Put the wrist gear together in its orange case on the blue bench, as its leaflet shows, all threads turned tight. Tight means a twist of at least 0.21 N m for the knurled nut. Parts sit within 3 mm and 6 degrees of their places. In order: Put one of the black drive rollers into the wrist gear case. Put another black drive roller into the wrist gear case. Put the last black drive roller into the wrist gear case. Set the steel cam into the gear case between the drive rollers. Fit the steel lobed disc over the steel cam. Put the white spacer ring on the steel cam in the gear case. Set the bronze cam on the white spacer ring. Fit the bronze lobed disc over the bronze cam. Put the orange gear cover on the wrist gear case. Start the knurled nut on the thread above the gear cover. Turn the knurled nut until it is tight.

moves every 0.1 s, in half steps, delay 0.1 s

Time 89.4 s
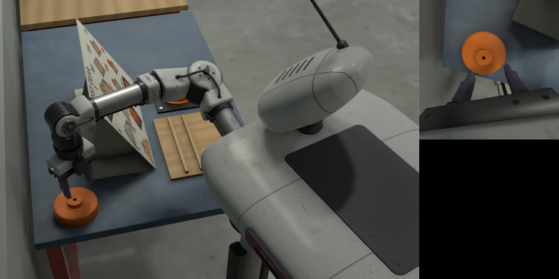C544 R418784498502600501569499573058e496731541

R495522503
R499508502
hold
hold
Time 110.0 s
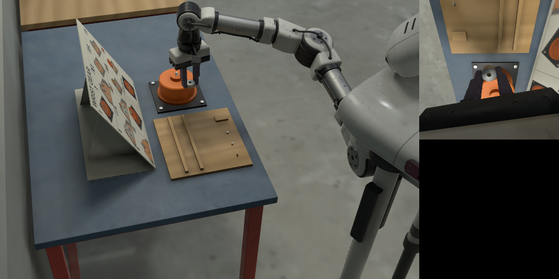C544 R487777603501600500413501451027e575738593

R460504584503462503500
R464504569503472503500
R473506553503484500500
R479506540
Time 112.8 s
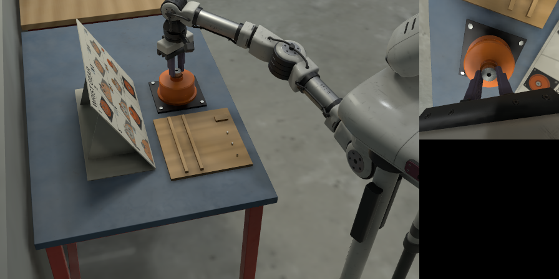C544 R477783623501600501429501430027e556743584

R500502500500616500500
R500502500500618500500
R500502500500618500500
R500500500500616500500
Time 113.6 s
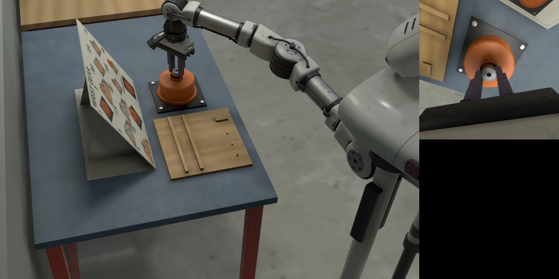C544 R477783623500600501429500570027e557742585

R501502498500618500500
R501502498500618500500
R501502498501616498500
R501502498501616498500
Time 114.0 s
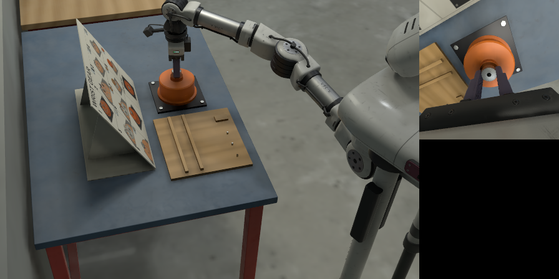C544 R477783623500600501505499600027e557741585

R500502497500618500500
R500502497500618500500
R500502497500616500500
R500502497500616500500
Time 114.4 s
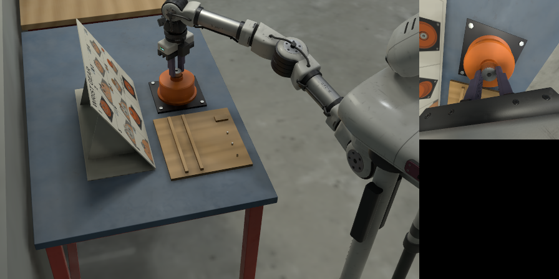C544 R477783623500600501577499564027e557741585

R500502497498618499500
R500502497498618499500
R498502499500618500500
R498502499500616500500
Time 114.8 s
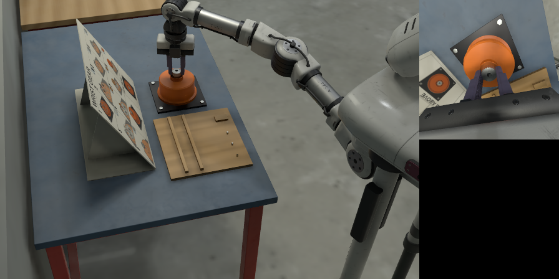C544 R477783623500600501599500486027e557740584

R498502499500616500500
R498502499500618500500
R498502499500618500500
R498502499500610500500
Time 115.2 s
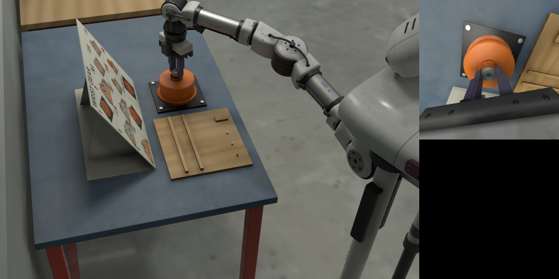C544 R477783623500600501556501417027e557739584

R498502499500580500500
R498502499500544500511
R498502499500510500500
R498502499500482500500
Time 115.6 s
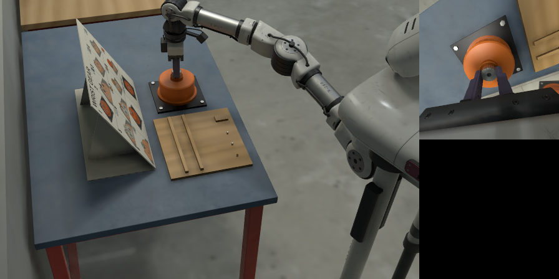C544 R477783623501600501502501400027e557738584

R498502499500442500500
R498502499500406500500
R500500500500386500500
R502498501500382500500
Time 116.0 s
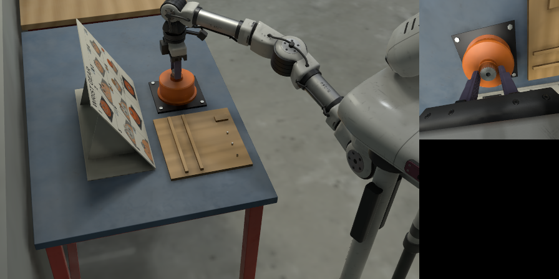C544 R476784623501600501536501407038e557739584

R502500501500382500500
R500500500500384500500
R500500500500384500500
R500500500500382500500
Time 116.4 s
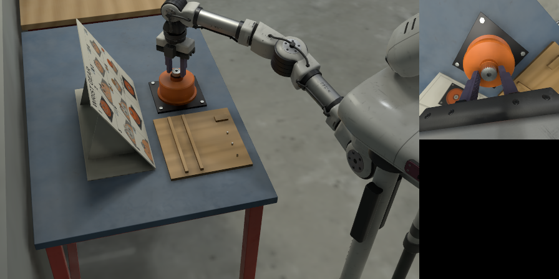C544 R477784623500600501593500464038e557740584

R502500501500382500500
R500500500500384500500
R500500500500384500500
R500500500500382500500
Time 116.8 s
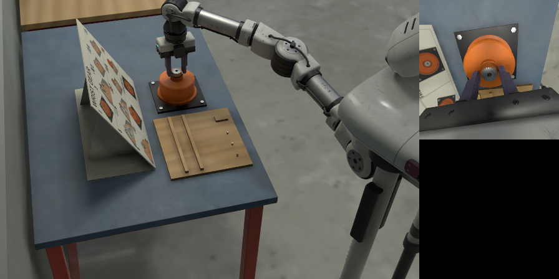C544 R477783623500600501589499545038e557740585

R502500501500382500500
R502500501500384500500
R500500500500384500500
R500500500500382500500
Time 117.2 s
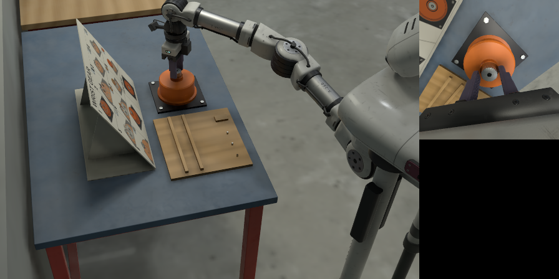C544 R477784623500600501527499596038e557741585

R500500500500382500500
R500500500500382500500
R500500500500384500500
R500500500500384500500
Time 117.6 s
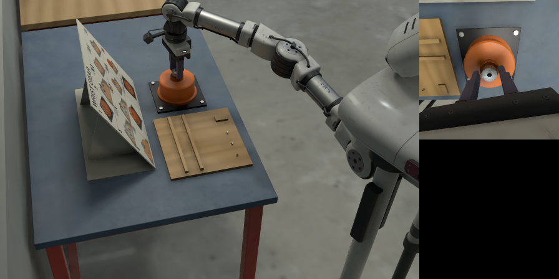C544 R477784623500600501446499584038e557742585

R500500500500384500500
R500500500500382500500
R500500500501382498500
R500500500501382498500
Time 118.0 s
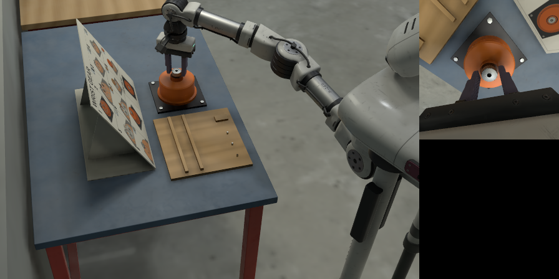C544 R477783623500600501402500518038e557742585

R498500499498384499500
R500500500498390499481
R500500500500428500500
R500500500500468500500
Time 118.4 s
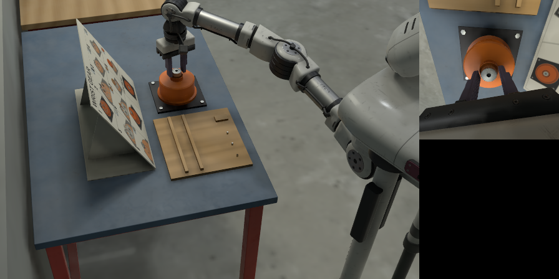C544 R477783623501600501420501440038e557743585

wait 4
R500500500500500500490
hold
hold
R498500499500546500500
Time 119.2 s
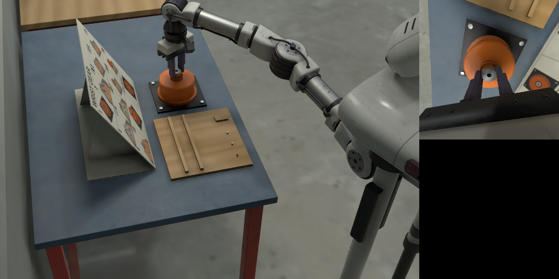C544 R477783623501600501429501430027e557743585

R498500499500592500500
R498500499500616500500
R500500500500616500500
R500500500502616501500
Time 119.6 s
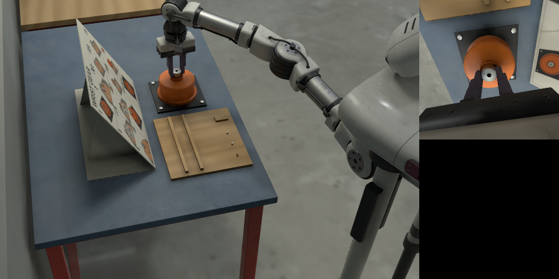C544 R477783623501600501403501474027e557742585

R500500500500618500500
R500500500500618500500
R500500500500616500500
R500500500500616500500
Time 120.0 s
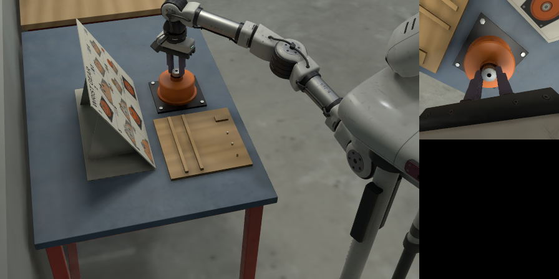C544 R477784623500600501416500554027e557742585

R500500500500618500500
R500500500500618500500
R500500500500618500500
R501500498500618500500
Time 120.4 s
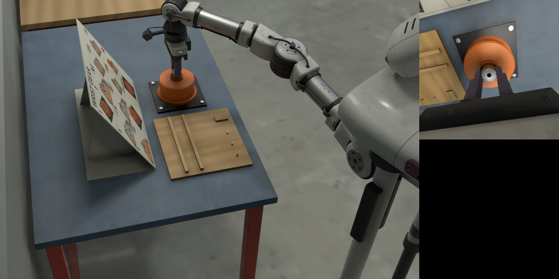C544 R477784623500600501483499598027e557741585

R501500498500616500500
R501500498500616500500
R501500498500618500500
R501500498500618500500
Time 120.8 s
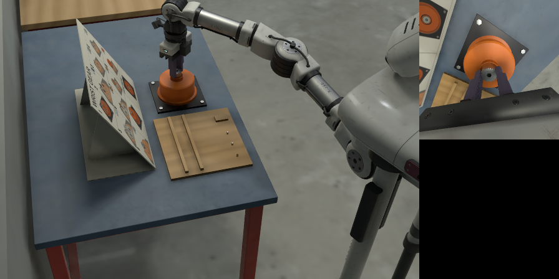C544 R477784623500600501561499579027e557741585

R500500497500616500500
R500500497500616500500
R500500497500618500500
R500500497500618500500
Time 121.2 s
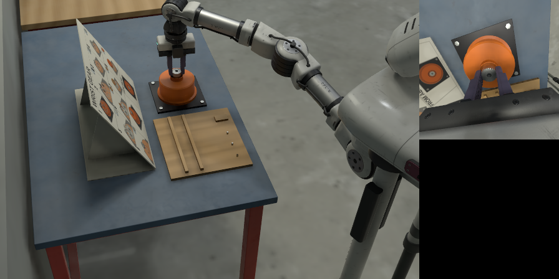C544 R477784623500600501600500508027e557740585

R500500497500616500500
R500502497500616500500
R498502499500618500500
R498502499500618500500
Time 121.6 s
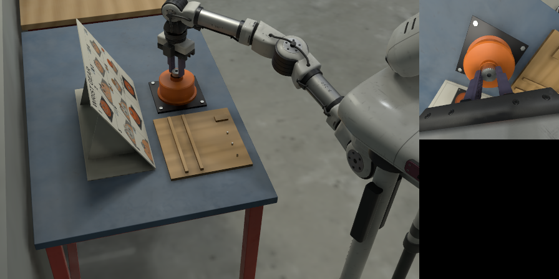C544 R477784623500600501573501432027e558739584

R498502499500610500500e497504500
R498502499500578500500
R498500499500542500511
R498500499500510500500
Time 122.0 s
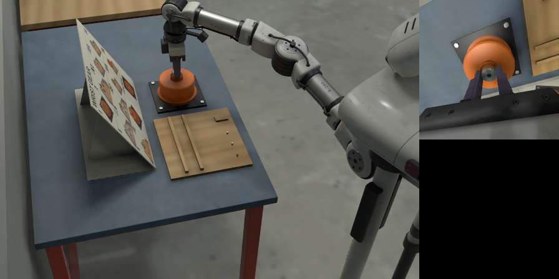C544 R477784623500600501509501400027e557739584

R498500499500484500500
R498500499500444500500
R500500500500406500500
R500500500500386500500
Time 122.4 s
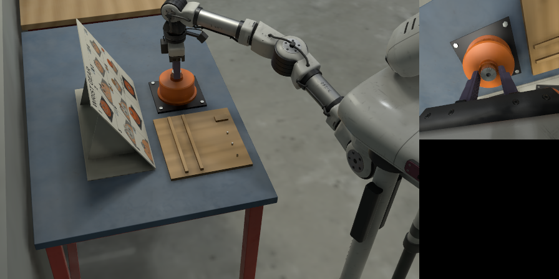C544 R477784623500600501519501402038e557739584

R500500500500384500500
R500502500500384500500
R502500501498382499500
R502500501500382500500
